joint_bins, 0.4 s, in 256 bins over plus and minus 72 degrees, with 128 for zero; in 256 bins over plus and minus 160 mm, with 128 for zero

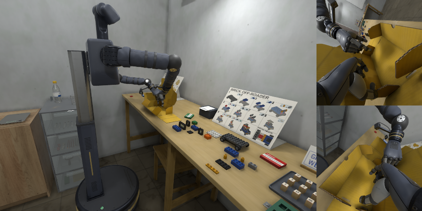R joints 87 25 -120 91 110 -29 -38, 481 -13 85, 0 -4 -100, 3 100 -4, 49, tips 15 3 125, 15 91 126, 6 44 74, -10 41 66, -22 39 60. L joints 32 40 -50 94 80 -44 -76, 541 116 68, 45 -15 -88, 5 99 -14, 23, tips 20 -20 108, 17 -72 107, 6 -44 74, -10 -40 66, -21 -39 60. Torso joints 850. Base. Camera -94 -1082 477, 44 84 -32, 89 -45 3

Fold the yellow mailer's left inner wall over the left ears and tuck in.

136 133 125 139 124 127 135 130 128 128 128 128 128 128 128 128 128 128 128 128 128 128 128 126 127 129 125 133 129 123 63 126 127 127 128 128 128 128 128 128 128 128 128 128 128 128 128 128 128 128
